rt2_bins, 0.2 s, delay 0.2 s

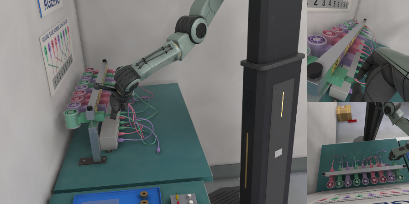R 146 607 170, 25 19 -95, 84 -54 11, 4, tips 23 40 129, 24 73 131, 8 53 88, -14 49 78. Base. Camera -986 1089 713, 80 -47 -38, -53 -84 -7

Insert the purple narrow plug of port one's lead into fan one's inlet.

0 125 124 135 128 128 129 246 128 128 128 128 128 128 128 128 128 128 128 128 128 128 128
